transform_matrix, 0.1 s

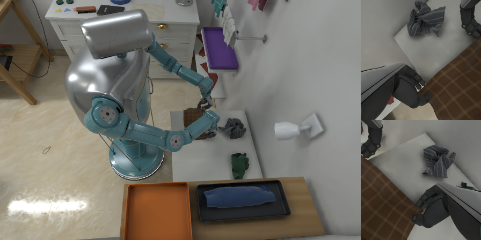R 498 19 28, -43 -11 -90, 87 21 -44, 25, tips 15 27 124, 21 67 125, 4 67 125. L 452 218 27, -43 -10 -90, -87 -21 44, 25, tips 15 -27 124, 21 -67 125, 4 -67 125. Base. Camera 357 -536 1079, -2 51 -86, 98 17 8
right matrix: -0.236 0.873 -0.428 0.498 0.972 0.209 -0.108 0.019 -0.005 -0.441 -0.897 0.028; gripper: 0.025; thumb: 0.015 0.027 0.124; index: 0.021 0.067 0.125; middle: 0.004 0.067 0.125
left matrix: 0.232 -0.874 -0.427 0.452 -0.973 -0.210 -0.100 0.218 -0.002 0.439 -0.899 0.027; gripper: 0.025; thumb: 0.015 -0.027 0.124; index: 0.021 -0.067 0.125; middle: 0.004 -0.067 0.125
base: 0.000 0.000 0.000

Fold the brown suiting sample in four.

right matrix: -0.235 0.892 -0.386 0.499 0.972 0.212 -0.103 0.018 -0.010 -0.399 -0.917 0.034; gripper: 0.028; thumb: 0.015 0.024 0.124; index: 0.021 0.070 0.125; middle: 0.004 0.070 0.125
left matrix: 0.232 -0.893 -0.385 0.451 -0.973 -0.212 -0.094 0.217 0.002 0.396 -0.918 0.034; gripper: 0.028; thumb: 0.015 -0.024 0.124; index: 0.021 -0.070 0.125; middle: 0.004 -0.070 0.125
